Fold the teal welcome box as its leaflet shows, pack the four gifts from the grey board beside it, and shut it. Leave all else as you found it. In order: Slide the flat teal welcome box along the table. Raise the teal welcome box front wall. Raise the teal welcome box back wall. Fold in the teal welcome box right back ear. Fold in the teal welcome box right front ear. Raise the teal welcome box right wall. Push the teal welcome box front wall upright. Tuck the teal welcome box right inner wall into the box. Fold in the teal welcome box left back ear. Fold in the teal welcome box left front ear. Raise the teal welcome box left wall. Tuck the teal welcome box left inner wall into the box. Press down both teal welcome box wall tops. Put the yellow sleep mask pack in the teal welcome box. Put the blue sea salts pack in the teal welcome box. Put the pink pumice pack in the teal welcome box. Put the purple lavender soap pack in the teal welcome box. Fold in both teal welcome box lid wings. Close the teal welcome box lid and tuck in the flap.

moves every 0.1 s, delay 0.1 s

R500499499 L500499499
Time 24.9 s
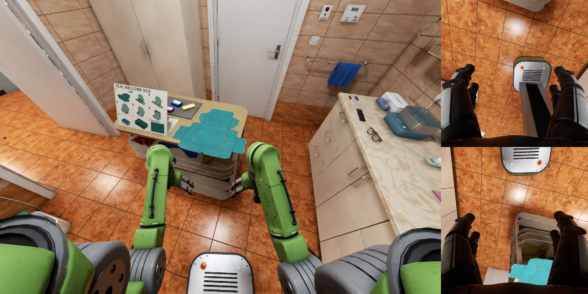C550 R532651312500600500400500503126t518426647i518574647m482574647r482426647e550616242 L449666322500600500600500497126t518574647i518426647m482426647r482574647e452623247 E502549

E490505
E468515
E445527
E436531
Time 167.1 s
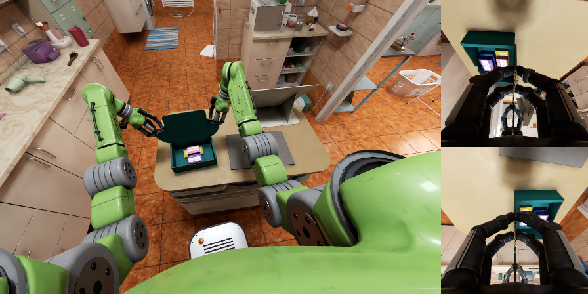C558 R493640376467594491524499403000t519496645i518508645m482507644r482495643e532602309 L426640360549587511477501597000t519507644i518495644m482494643r482506644e426599283 E486557

Rt500525483m500468478
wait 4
R502497498 L501498498
hold
hold
hold
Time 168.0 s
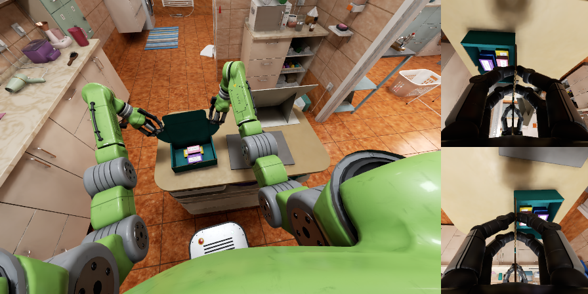C558 R493640375467594491524499403000t519496644i518508645m482507644r482495643e532602309 L426639360549586511477501597000t519507644i518495644m482494643r482506644e426599283 E486557

R501498495500513500500 L502499494500486500500
R501498490500527500500 L504499490500473501500
R501498486500533500500 L506499487500468501500
R501497486500533500500 L507498488500468500500
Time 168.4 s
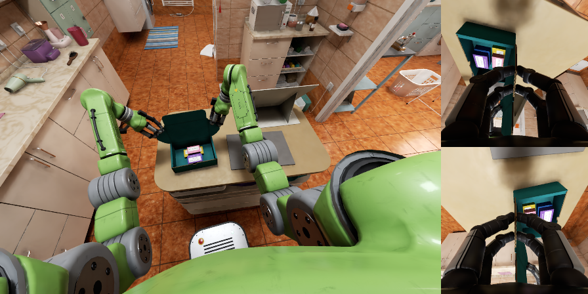C558 R494639373466594501493499400000t519496645i518508645m482507644r482495643e533609302 L427639357543587525448501586000t519507644i518495644m482493643r482506644e431606273 E486557

R499499488500533500500 L508499490500467500500
R496500491500534499500 L509500492500467500500
R495500492499534500500 L509501494499467500500
R494499491500534500500 L510501495499468500500
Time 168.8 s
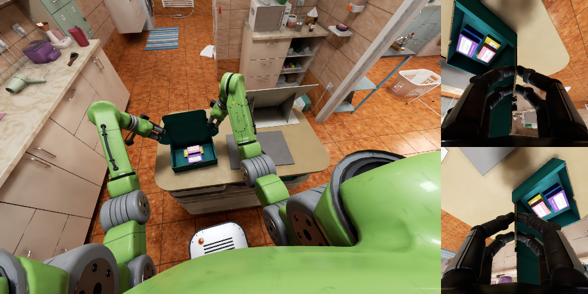C558 R492639370471594517447499415000t519496645i518508645m482507644r482495643e532617295 L430639355526587542414500552000t519507644i518495644m482493643r482506644e438613261 E486557

R494499491500534500500 L512500495500468500500
R493499491500533500500 L512499495500468500500
R492499492500533500500 L512499497500467500500
R490499494500533500500 L512500499500467500500
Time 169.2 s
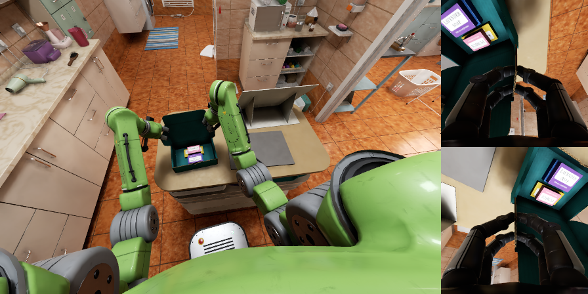C558 R490639367483594529414500450000t519496644i518508645m482507644r482495643e528621290 L434639354503587549400500506000t519507644i518495644m482493643r482506644e445616254 E486557

R490499496500534500500 L512500500500468500500
R491499496501531500500 L512500500501470500500
R496502491506519502500 L509503494506481501500
R501504485512507503500 L506506487512493502500
